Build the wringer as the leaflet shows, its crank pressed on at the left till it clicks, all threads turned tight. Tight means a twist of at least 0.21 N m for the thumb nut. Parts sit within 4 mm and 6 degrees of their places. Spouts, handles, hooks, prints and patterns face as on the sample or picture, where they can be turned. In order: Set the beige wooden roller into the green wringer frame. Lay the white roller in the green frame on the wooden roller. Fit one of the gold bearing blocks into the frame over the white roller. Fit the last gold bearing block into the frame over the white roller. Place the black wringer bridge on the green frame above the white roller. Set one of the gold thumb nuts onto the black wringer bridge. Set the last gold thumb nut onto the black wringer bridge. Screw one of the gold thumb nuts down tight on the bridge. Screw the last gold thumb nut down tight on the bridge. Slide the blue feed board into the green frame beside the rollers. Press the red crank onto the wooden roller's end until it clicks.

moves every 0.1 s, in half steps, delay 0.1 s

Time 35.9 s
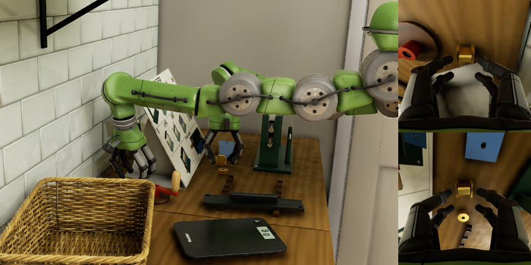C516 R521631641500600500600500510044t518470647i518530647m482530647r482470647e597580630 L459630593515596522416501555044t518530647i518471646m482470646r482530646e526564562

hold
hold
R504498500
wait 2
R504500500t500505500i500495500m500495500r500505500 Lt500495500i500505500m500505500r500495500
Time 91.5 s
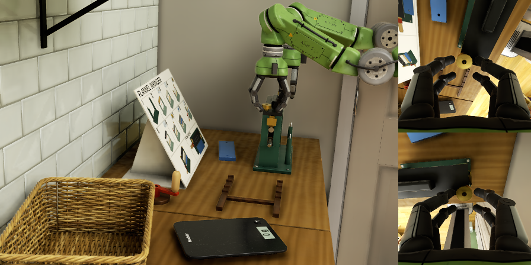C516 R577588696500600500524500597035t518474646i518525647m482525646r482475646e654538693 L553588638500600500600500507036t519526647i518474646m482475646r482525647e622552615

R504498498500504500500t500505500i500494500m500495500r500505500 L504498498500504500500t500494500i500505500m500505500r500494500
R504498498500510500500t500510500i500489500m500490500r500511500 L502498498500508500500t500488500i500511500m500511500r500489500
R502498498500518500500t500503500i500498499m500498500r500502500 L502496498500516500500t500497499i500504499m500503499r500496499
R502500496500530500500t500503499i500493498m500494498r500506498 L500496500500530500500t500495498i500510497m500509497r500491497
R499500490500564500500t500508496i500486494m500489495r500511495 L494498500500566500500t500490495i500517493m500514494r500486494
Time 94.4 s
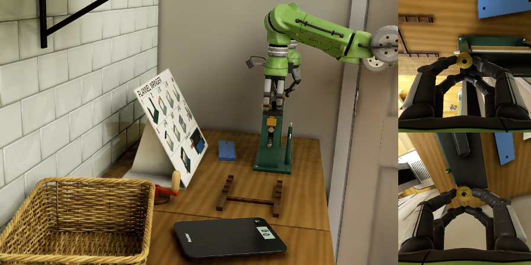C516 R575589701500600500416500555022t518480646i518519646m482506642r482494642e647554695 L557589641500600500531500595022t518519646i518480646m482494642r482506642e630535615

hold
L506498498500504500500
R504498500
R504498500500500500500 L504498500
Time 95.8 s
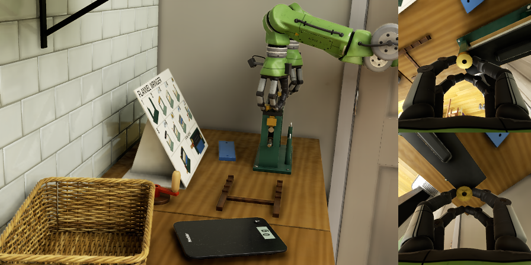C516 R576589700500600500437500578022t518481646i518519646m482506642r482494642e649554695 L556589640500600500559500581023t518518646i518480647m482494642r482506642e629534614

R493498509500404500500i500501500m500501500r500499500 L511498511500410500500t500501500i500499500m500499500
R489498509500382500500t500498500i500501500m500502500r500498500 L507498516500390500500t500502500i500498500m500498500r500502500
R484498505500378500500t500497500i500501500m500502500r500498500 L503498518500386500500t500502500i500498500m500498500r500503500
R484498499500378500500t500494500i500503499m500508501r500492501 L497498516500386500500t500506499i500496499m500492501r500508501
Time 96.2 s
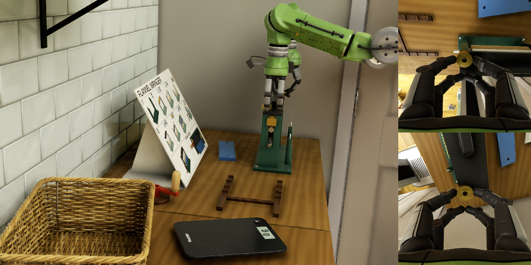C516 R574589702500600500405500530028t518479647i518523647m482508642r482492642e647551695 L557588642500600500509500600028t518521646i518477647m482492642r482507642e629538615

R484498495500378502500t500496500i500504499m500512503r500487503 L495498514500386502500t500505500m500487503r500513503
R485496491500378502500t500498500i500503500m500513504r500487504 L493498511500386500500t500502500i500498500m500487503r500513503
R489496487502376502500i500501500m500510503r500490503 L493498511500386500500m500490503r500510503
R493496484502376500500m500506502r500494502 L491498509500386500500r500506502
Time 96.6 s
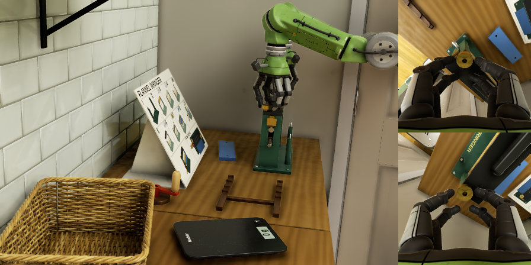C516 R570589701500600500416500445036t518474647i518526646m482518645r482481645e645546695 L556589646500600500433500574036t518526646i518474646m482481645r482519645e627541618

R495498482500378500500i500499500m500504501 L488500505500386502500i500501500m500497501
R499498482500378500500 L486498501500386502500r500502500
R503500482500378500500r500499500 L486498497500386500500m500499500
R507498482500378500500r500499500 L485496493500386500500m500499500r500501500
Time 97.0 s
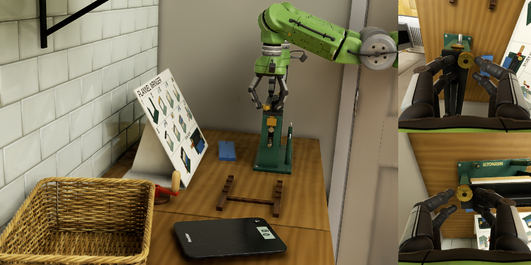C516 R568588698500600500490500400036t518474647i518526647m482525647r482476647e644542693 L553589647500600500400500500035t518525646i518474647m482476646r482524647e624543619

R511498481500378500500 L487498491500386500500
R515498483500378500500 L491500491500386500500
R517498487500378500500 L493498486500384502500
R520498493500378500500 L497496482500384502500
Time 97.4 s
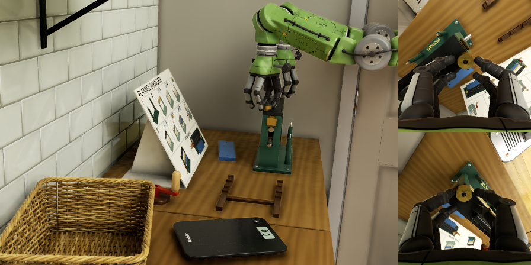C516 R570589694500600500571500429035t518474647i518525647m482525647r482475647e647538692 L549589646501600500432500427035t518525646i518474647m482475646r482525647e620543619

R522500495500376500500e516496499 L501496480500386502500
R522498499500376500500e514504499 L503498482500386500500e496508496
R522498503500378500500e512504501 L507500482500386500500e496502496
R519496509500378500500e510502503 L509496483500386500500
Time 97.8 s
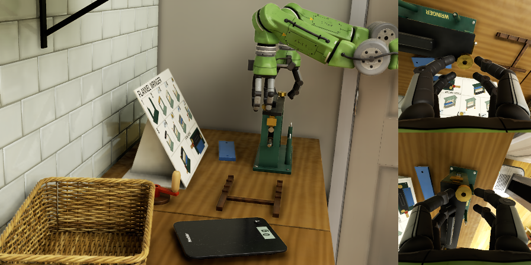C516 R574589693500600500599500511035t518474647i518525647m482525647r482475647e650538691 L548589642500600500509500400035t518525646i518474647m482475646r482525647e619546618

R519500511500378500500e508502505 L513500485500386500500e498508496
R515500513500376500500 L515500487500386500500
R511498513500386500500e502504506 L517496489500388502500e502506498
R509500509502426500500e496512504 L521500491500386502500
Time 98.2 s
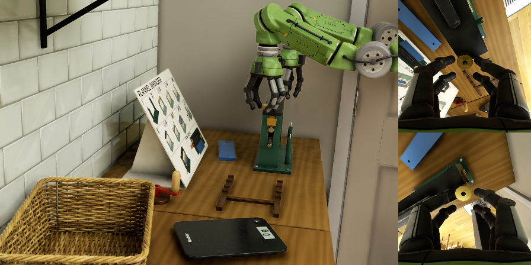C516 R577588695500600499554500584035t518474647i518525647m482525647r482475647e654537692 L550588639500600500579500439035t518525646i518474647m482475646r482525647e620548616

L520496495500394502500
L514498497500432500500
hold
R502498500500500500500 L504498500500496500500
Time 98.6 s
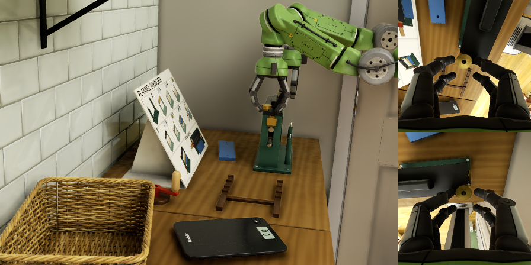C516 R577588696500600500524500597035t518474647i518525647m482525647r482475647e654539692 L553588638500600500600500504035t518525646i518474647m482475646r482525647e623552615

L504498500
hold
Rt500503500i500497500m500497500r500503500 Lt500498500i500503500m500502500r500497500
R504500500500504500500t500508500i500492500m500492500r500508500 L504498498500504500500t500493500i500508500m500508500r500492500
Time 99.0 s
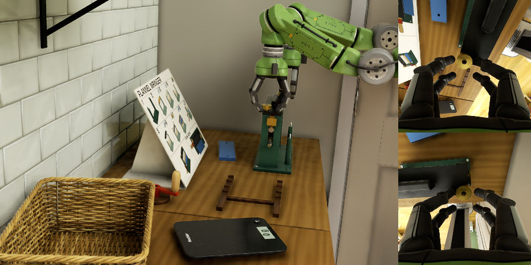C516 R577588696500600500524500597035t518474647i518525647m482525647r482475647e654539693 L553589638500600500600500506035t518525646i518474647m482475646r482525647e623552615

R502500498500510500500t500507500i500495500m500495500r500505500 L504498498500510500500t500494500i500506500m500505500r500495500
R502498496500518500500t500504498i500494498m500494498r500506498 L502496498500518500500t500497499i500506498m500505498r500494498
R502498496500530500500t500508497i500488496m500490496r500511496 L500498500500530500500t500494497i500513495m500509496r500490496
R497498492500564500500t500512495i500481492m500483493r500517493 L494498502500564500500t500489496i500520492m500516494r500483493
